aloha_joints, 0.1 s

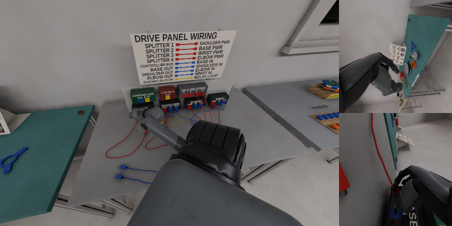R joints -13 19 10 114 20 -37 -47, 542 -450 44, 53 -51 -68, 82 53 23, 4, tips 16 32 108, 25 59 110, 6 45 64, -14 43 56. L joints -67 89 52 135 28 -20 12, 517 391 286, 66 41 -64, -64 74 -19, 15, tips 17 -24 123, 25 -69 125, 6 -44 75, -13 -40 66. Torso joints 689. Base. Head -62 44. Camera 89 -72 598, 34 -63 -70, -88 -47 0
[-1.165, 1.556, 0.907, 2.348, 0.496, -0.354, 0.216, 0.16, 0.017, -0.024, 0.123, 0.025, -0.069, 0.125, 0.006, -0.044, 0.075, -0.013, -0.040, 0.066, -0.232, 0.332, 0.166, 1.992, 0.348, -0.646, -0.828, 0.04, 0.016, 0.032, 0.108, 0.025, 0.059, 0.110, 0.006, 0.045, 0.064, -0.014, 0.043, 0.056, 0.689, 0.000, 0.000, 0.000, -1.076, 0.769]

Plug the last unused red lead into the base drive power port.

[-1.165, 1.556, 0.907, 2.348, 0.496, -0.354, 0.215, 0.16, 0.017, -0.024, 0.123, 0.025, -0.069, 0.125, 0.006, -0.043, 0.074, -0.013, -0.041, 0.067, -0.253, 0.315, 0.160, 2.041, 0.323, -0.670, -0.814, 0.09, 0.017, 0.028, 0.108, 0.026, 0.064, 0.109, 0.006, 0.044, 0.068, -0.014, 0.041, 0.060, 0.689, 0.000, 0.000, 0.000, -1.076, 0.769]
